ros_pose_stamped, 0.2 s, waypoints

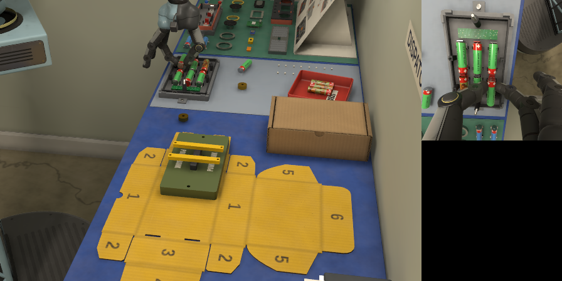R 554 49 870, 0 -1 -100, -83 55 -1, 11, tips 0 -18 175, 30 95 176, 0 16 177, -30 95 176. Base. Camera 18 -1348 1610, 34 75 -57, 91 -41 0
pose: {position: {x: 0.5538, y: 0.0488, z: 0.8703}, orientation: {x: 0.474, y: -0.881, z: 0.004, w: 0.000}}
gripper: {position: 0.0108}
thumb: {thumb_x: 0.0000, thumb_y: -0.0185, thumb_z: 0.1749}
index: {index_x: 0.0303, index_y: 0.0945, index_z: 0.1758}
middle: {middle_x: 0.0000, middle_y: 0.0156, middle_z: 0.1769}
ring: {ring_x: -0.0303, ring_y: 0.0947, ring_z: 0.1761}
base: {forward: 0.0000, left: 0.0000, turn_left: 0.000}

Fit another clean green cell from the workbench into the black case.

pose: {position: {x: 0.5539, y: 0.0488, z: 0.8662}, orientation: {x: 0.474, y: -0.880, z: 0.004, w: 0.000}}
gripper: {position: 0.0003}
thumb: {thumb_x: 0.0000, thumb_y: -0.0014, thumb_z: 0.1674}
index: {index_x: 0.0303, index_y: 0.0946, index_z: 0.1757}
middle: {middle_x: 0.0000, middle_y: -0.0100, middle_z: 0.1645}
